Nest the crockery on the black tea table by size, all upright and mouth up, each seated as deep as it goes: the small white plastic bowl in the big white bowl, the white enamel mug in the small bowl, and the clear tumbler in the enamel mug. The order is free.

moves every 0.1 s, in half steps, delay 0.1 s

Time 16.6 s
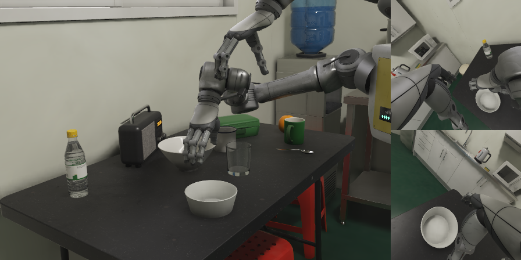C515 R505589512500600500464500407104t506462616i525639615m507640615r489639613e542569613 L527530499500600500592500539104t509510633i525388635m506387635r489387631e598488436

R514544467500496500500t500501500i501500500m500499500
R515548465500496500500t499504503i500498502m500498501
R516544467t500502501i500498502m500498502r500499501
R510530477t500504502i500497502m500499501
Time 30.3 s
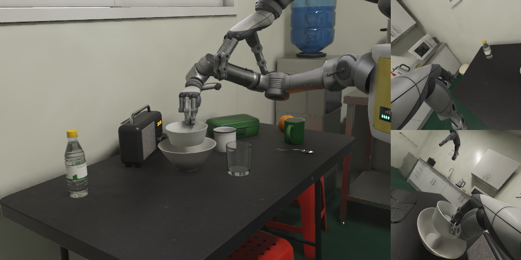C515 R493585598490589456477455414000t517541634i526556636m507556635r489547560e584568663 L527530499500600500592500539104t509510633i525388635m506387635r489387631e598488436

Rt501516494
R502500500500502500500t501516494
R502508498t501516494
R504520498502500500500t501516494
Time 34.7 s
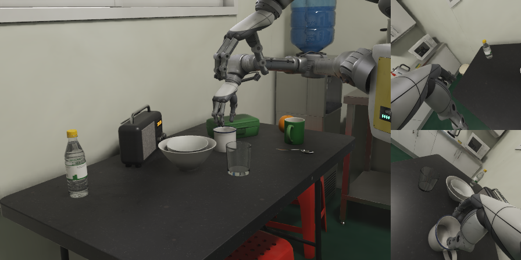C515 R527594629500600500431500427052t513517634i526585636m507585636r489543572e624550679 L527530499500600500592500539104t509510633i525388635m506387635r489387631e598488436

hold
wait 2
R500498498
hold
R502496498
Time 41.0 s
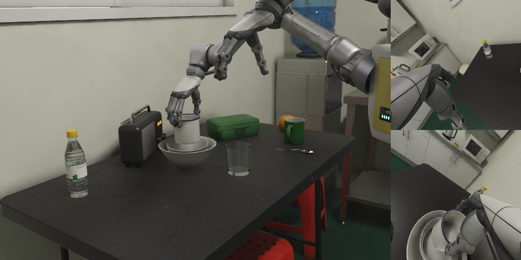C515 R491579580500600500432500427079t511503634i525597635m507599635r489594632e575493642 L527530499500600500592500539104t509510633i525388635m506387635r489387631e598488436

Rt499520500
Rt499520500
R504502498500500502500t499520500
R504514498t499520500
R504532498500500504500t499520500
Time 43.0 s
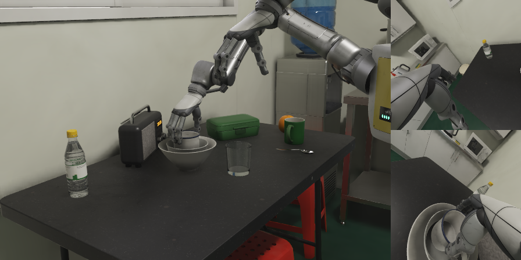C515 R490594579496600501432498427079t511504634i525597635m507599635r489594632e570493635 L527530499500600500592500539104t509510633i525388635m506387635r489387631e598488436

Rt498519500
Rt498520500
Rt498520500
R504498498t499514500i499492500m500496500r500497500
Rt500504500i500498500m500499500r500499500
Rt500499500i500501500m500501500r500501500
hold
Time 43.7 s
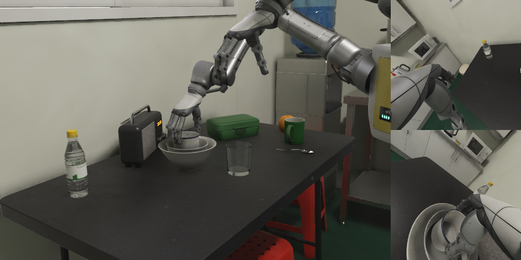C515 R490594579496600501432498427079t511503634i525597635m507600635r489594632e570493635 L527530499500600500592500539104t509510633i525388635m506387635r489387631e598488436

Ri500501500m500501500r500501500
Rt500499500i500501500m500501500r500502500
Rt500497500i500503500m500503500r500504500
Rt499493500i500508500m500507500r500509500
Rt499491500i499507501m500509500r500513500
Rt499494500
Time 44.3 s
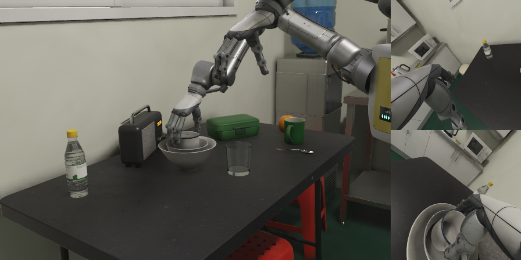C515 R490594579496600501432498427093t510496634i526605635m507606635r489602632e570493635 L527530499500600500592500539104t509510633i525388635m506387635r489387631e598488436

Ri499503500m500503500
hold
R506496500
R510492497i500501500
R517484491
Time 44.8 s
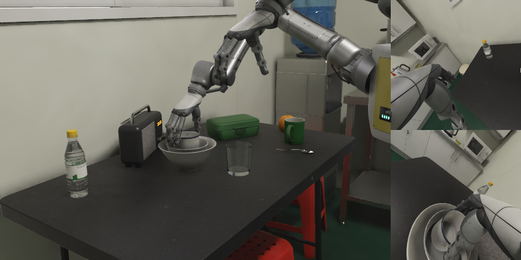C515 R490594579496600501432498427102t509492634i525609636m507610635r489610632e570493635 L527530499500600500592500539104t509510633i525388635m506387635r489387631e598488436

R534480475500492500500
R553478462500484498500
R569484457500474498500
R577488458500468498500t500503500i500499500m500498500r500499500
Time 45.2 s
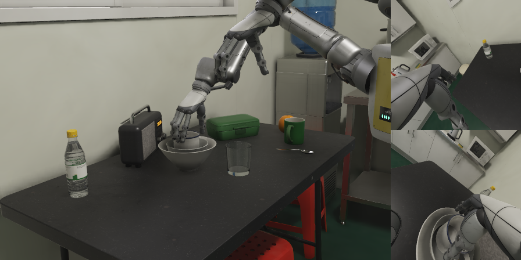C515 R496590575497600500436498423102t509492634i525610636m507610635r489610632e573491637 L527530499500600500592500539104t509510633i525388635m506387635r489387631e598488436

R584494466500464498500t501505500i500496500m500495500r500496500
R586498473500462496500t501505500
R589502481500462496500t501504500i500497500m500495500r500496500
R589502489500464496500t500501500i500501500m499500500r500497500
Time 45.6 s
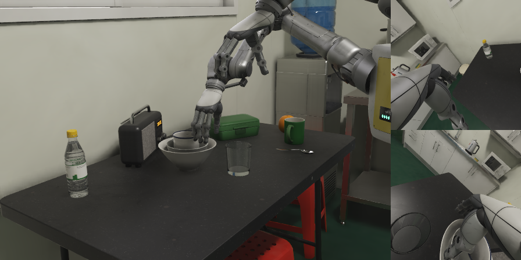C515 R512589568498600500456499410093t510497634i525606636m507606635r489607632e577496645 L527530499500600500592500539104t509510633i525388635m506387635r489387631e598488436

R588502499500466496500t500507501i500497500m500498500
R581502506500472496500t500501500i500500499r500499500
R563502509500484498500t500502500i500501500m500499500
R543502507t500507500i500497501m500497500
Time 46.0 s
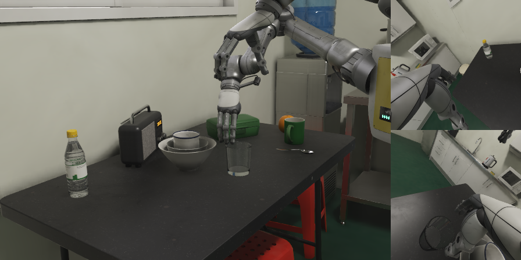C515 R528590567499600500478500402086t511501634i525604636m507604635r489604632e582502654 L527530499500600500592500539104t509510633i525388635m506387635r489387631e598488436

R522500502t500498500i500498500m500499500
hold
Rm500501500
hold
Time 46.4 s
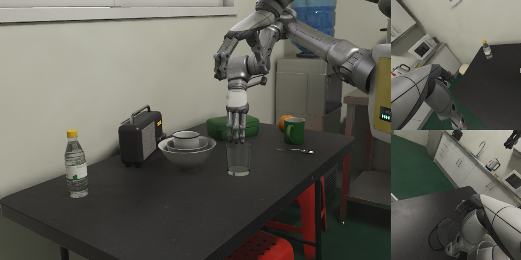C515 R534590568499600500481500402085t510501634i525602636m507602635r489604632e585505657 L527530499500600500592500539104t509510633i525388635m506387635r489387631e598488436

R504500500
R504508502
R504520502
R502534500
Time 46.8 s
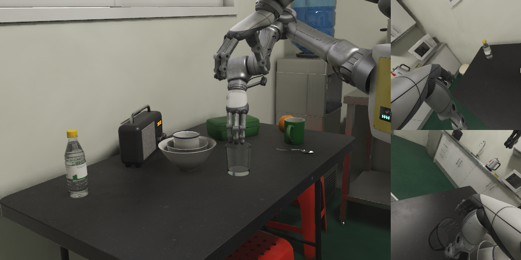C515 R534591568500600500480500402088t510499634i525603635m507603635r489604632e585504657 L527530499500600500592500539104t509510633i525388635m506387635r489387631e598488436

R502542498t500501500i500498500m500498500r500499500
R502536500t501503500i500495500m500495500r500496500
R502522500i500495500
R504508500t501503500i500495500m500495500r500496500
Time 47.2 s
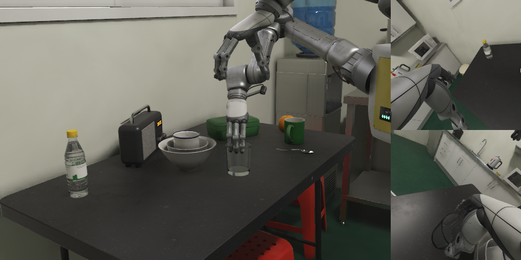C515 R534599568500600500480500402085t510500634i525601635m507601635r489603632e581503654 L526530499500600500592500539104t509510633i525388635m506387635r489387631e598488436

R504502500t501503500i500495500m500501500r500496500
Rt501503500i500495500m500501500r500496500e493488486
Rt500499500i500499500m500499500r500495500
Rt500507501i500496501m500496500r500495500
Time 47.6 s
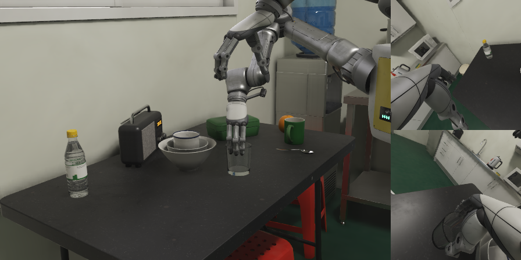C515 R534600569500600500481500402079t511503634i525596635m507600635r489597631e580502652 L527530499500600500592500539104t509510633i525388635m506387635r489387631e598488436

Rt500516500i500492500m500494499
Rt501522500i499489500m500494500
Rt501520500i499489500
R504498498t501520499i499488500m500493500r500497500
R504496498t500520499
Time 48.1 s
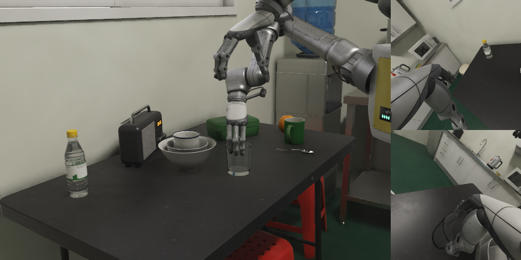C515 R533600568500600500481500402075t511505634i525595636m506598635r489593632e580501652 L527530499500600500592500539104t509510633i525388635m506387635r489387631e598488436

R504486498t500520499
R502470500t500520499
R500442500500504500500t500520499
R498416500500508500500t500520499
R490398501500514500500t500520499
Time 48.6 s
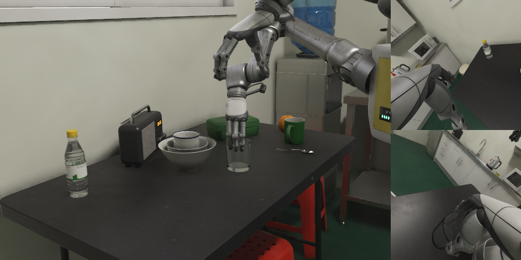C515 R533597569500600500480500402075t511505634i525595636m506598635r489593632e583502655 L526530499500600500592500539104t509510633i525388635m506387635r489387631e598488436

R480392505502520500500t500520499
R463396509502524500500t500520499
R447406512500524500500t500520499
R427426516500524500500t500520499
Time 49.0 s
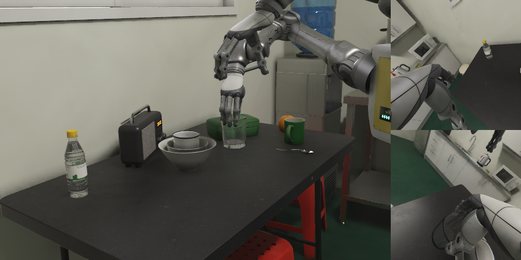C515 R529575570500600500467500406075t511505634i525595636m506597635r489593632e589507661 L527530499500600500592500539104t509510633i525388635m506387635r489387631e598488436

R411450521500524500500t500520499
R400472526500524502500t500520499
R398488526502522502500t500520499
R404498525502520502500t500520499
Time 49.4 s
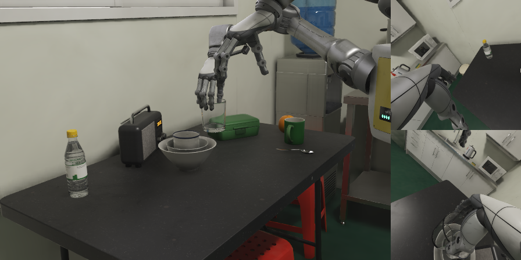C515 R513564573501600499453500412075t511505634i525595636m506597635r489593632e586499655 L527530499500600500592500539104t509510633i525388635m506387635r489387631e598488436

R413502523500514502500t500520499
R439506517500508502500t500520499
R465506509t500520499
R486502503t500520499
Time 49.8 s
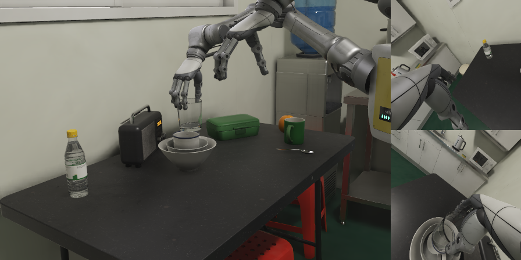C515 R493565579501600499443500418075t511505634i525595636m506597635r489593632e578492644 L526530499500600500592500539104t509510633i525388635m506387635r489387631e598488436

Rt500520499
R504496500t500520499
Rt500520499
Rt500520499
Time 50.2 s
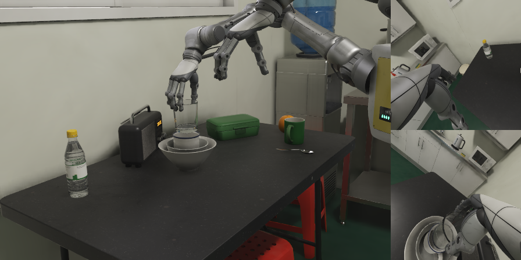C515 R490565579501600500442500418075t511505634i525595636m506597635r489593632e577492643 L527530499500600500592500539104t509510633i525388635m506387635r489387631e598488436

Rt500520499
Rt500520499
R504494498t500520499i498488499
Rt500520499r501497500
Rt500520499
Rt500520499i498489500
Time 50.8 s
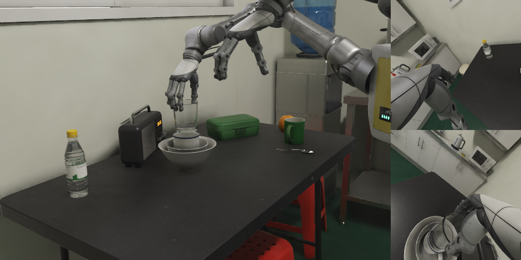C515 R491565579500600500442500418075t511505634i525594635m506597635r489593632e577492643 L527530499500600500592500539104t509510633i525388635m506387635r489387631e598488436

Rt500521499
R504500500t500521499
R504506498t500520499
R504516496t500520499
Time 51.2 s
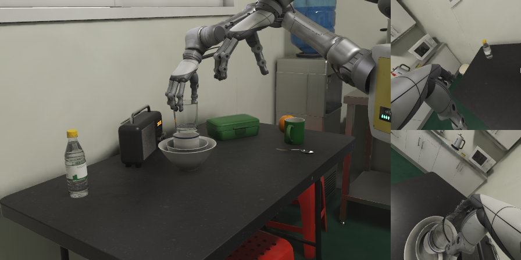C515 R491566579500600500442500418075t511505634i525595635m506597636r489593632e577492643 L527530499500600500592500539104t509510633i525388635m506387635r489387631e598488436

R504524496t500520499
R504532500t499520499
R504538500t499520499
R504534500t499520499
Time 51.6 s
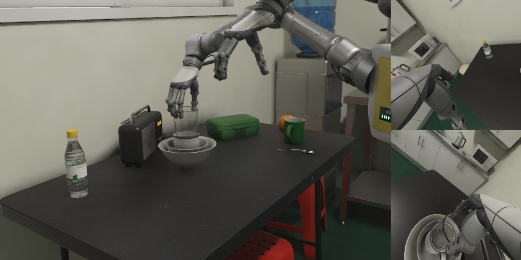C515 R490572579501600500442500418075t511504634i525595635m506597636r489593632e576493642 L527530499500600500592500539104t509510633i525388635m506387635r489387631e598488436

R504526502t499521499
R504514500t499521499
R506504496t499521499m501493499
R506498496t499520499
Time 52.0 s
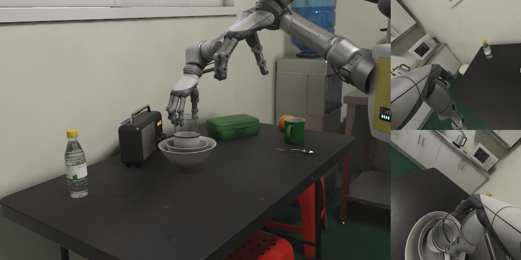C515 R490578579500600500442500418075t511505634i525595635m506597635r489593632e574494641 L526530499500600500592500539104t509510633i525388635m506387635r489387631e598488436

Rt499520499
Rt499521500
Rt499521500
Rt499521500
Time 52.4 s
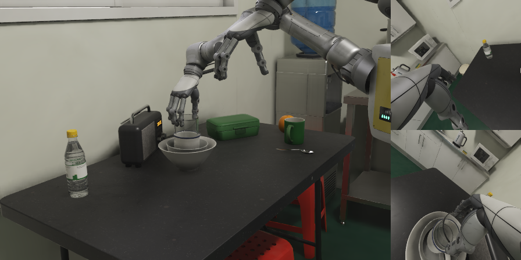C515 R491578579500600500442500418075t511504634i525595635m507597635r489593632e574494641 L527530499500600500592500539104t509510633i525388635m506387635r489387631e598488436

Rt499521499
R502494502t499521499
R500494504t499521499
Rt499521499
Rt499520499
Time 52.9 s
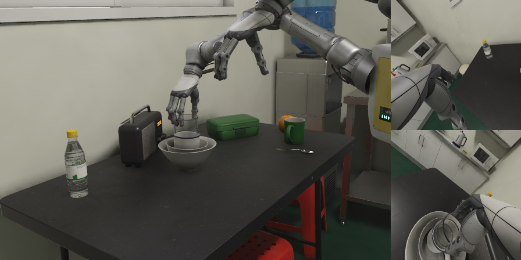C515 R490578579500600500442500418075t511505634i525595635m507597635r489593632e574494641 L527530499500600500592500539104t509510633i525388635m506387635r489387631e598488436

R504496500t499520499
Rt499520499
R504494498502508500500t499520499
R504492498502518500500t499520499
R504492496502526500500t499520499
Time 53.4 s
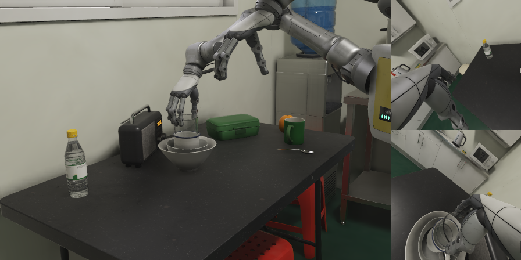C515 R490578579501600500441500419075t511505634i525595635m507597635r489593632e574494641 L527530499500600500592500539104t509510633i525388635m506387635r489387631e598488436

R504494496500530502500t499521499
R504496496500524502500t499521499
R504500498t499521499
R504502500t499521499
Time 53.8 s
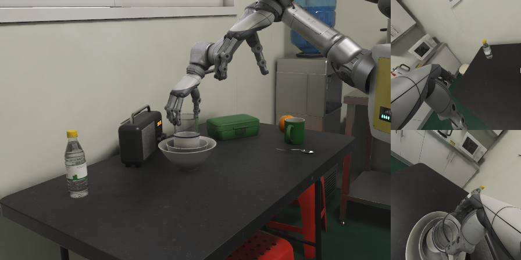C515 R490578579500600500428500431075t511504634i525595635m507597635r489593632e576486635 L527530499500600500592500539104t509510633i525388635m506387635r489387631e598488436

R504504502t499521499
R504502500t499521499
R504502498t499521499
R504502498t499520499
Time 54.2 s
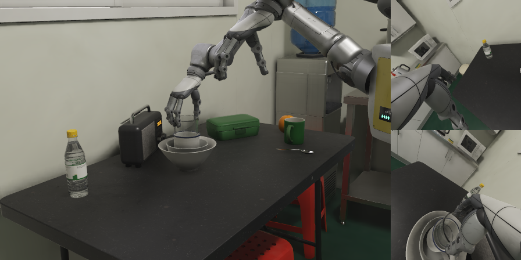C515 R490579579500600500426500432075t511505634i525595635m507597635r489593632e575485634 L526530499500600500592500539104t509510633i525388635m506387635r489387631e598488436

R504504498t499521499i499489500
R504506500t499521499
R504508500t499521499
R504508500t499520499
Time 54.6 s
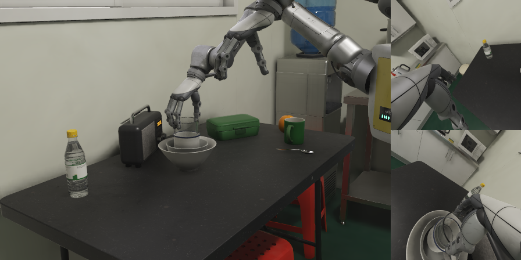C515 R490581579500600500426500432075t511505634i525595635m507597635r489593632e574485633 L527530499500600500592500539104t509510633i525388635m506387635r489387631e598488436

R504508498t499520499
R504504498t499520499
R504502500t499520499m499494500
R504500500t499509500i499495500m500497500r500499500
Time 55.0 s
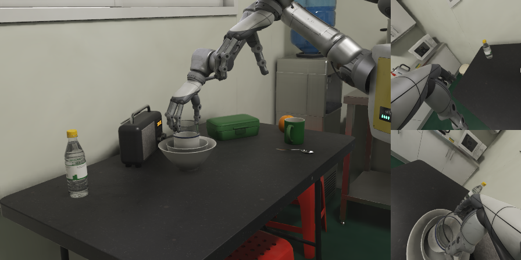C515 R490583579500600500426500432075t511504634i525594635m507597635r489593632e573486632 L527530499500600500592500539104t509510633i525388635m506387635r489387631e598488436

Rt500499500i500501500m501500500r500501500
Rm501500500
Ri500501500m500501500r500501500
Rt500499500i500501500m500501500r500501500
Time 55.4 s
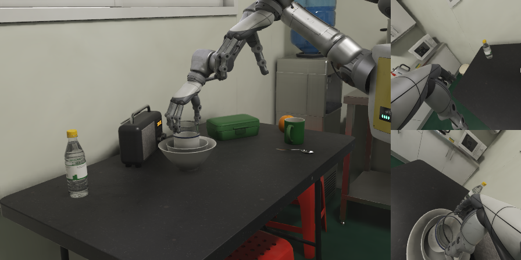C515 R490584579500600500426500432079t511502634i525597635m507599635r489594632e573486632 L527530499500600500592500539104t509510633i525388635m506387635r489387631e598488436

Ri500502500m500502500r500502500
Rt499496500i500505500m500505500r500505500
Ri500506500m499504500r500509500
Rt500498500
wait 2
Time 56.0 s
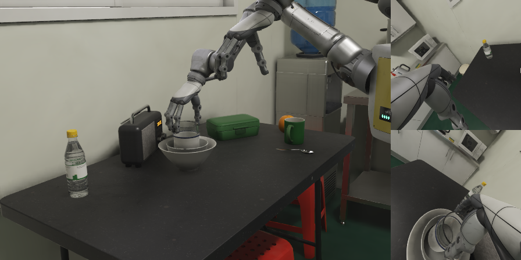C515 R490584579500600500426500432088t510498634i525602635m507603635r489602632e573486632 L527530499500600500592500539104t509510633i525388635m506387635r489387631e598488436

R504490500t500498500i500503500m500503500r500503500
R506478500t499494500i500506500m500506500r500507500
R510458499t499492500i499504501m500508500r500508500
R518442501i499504500
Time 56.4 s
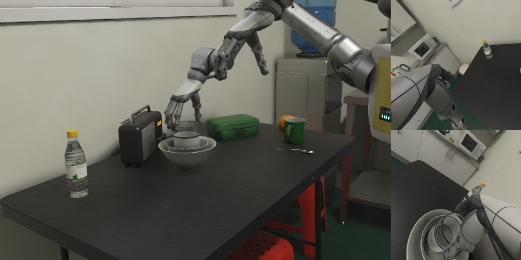C515 R490581579500600500426500432096t509495634i525608635m507607635r489608632e574485633 L527530499500600500592500539104t509510633i525388635m506387635r489387631e598488436

R538432505i500503500
R557432508
R569440509
R567454509
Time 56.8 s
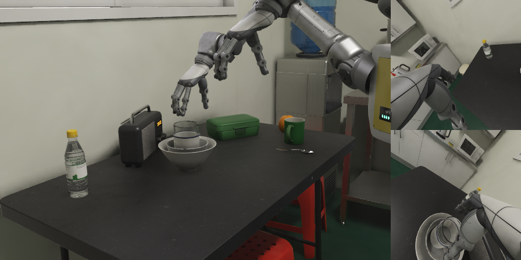C515 R498568580499600500426499432104t509491633i525611635m507611635r489612632e583483641 L527530499500600500592500539104t509510633i525388635m506387635r489387631e598488436

R553470506
R534482503
R518492503
hold
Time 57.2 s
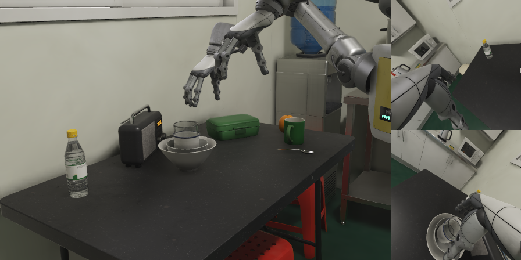C515 R507563581500600500426500432104t509491633i525611635m507611635r489612632e593483647 L527530499500600500592500539104t509510633i525388635m506387635r489387631e598488436

hold
hold
hold
hold
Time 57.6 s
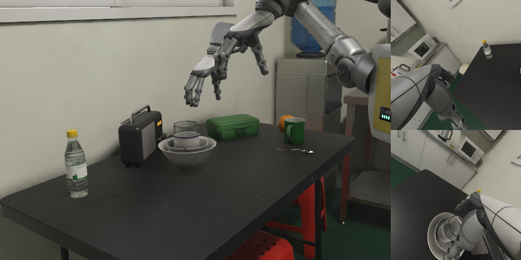C515 R507563582500600500426500432104t509491633i525611635m507611635r489612632e593483648 L527530499500600500592500539104t509510633i525388635m506387635r489387631e598488436

hold
hold
hold
hold
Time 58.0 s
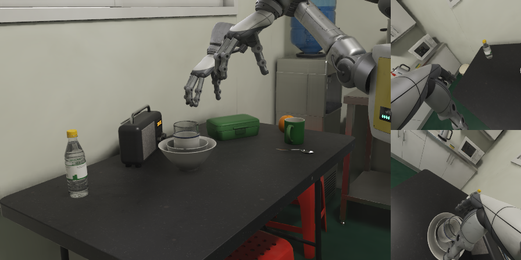C515 R507563582500600500426500432104t509491633i525611635m507611635r489612632e593483648 L527530499500600500592500539104t509510633i525388635m506387635r489387631e598488436

done
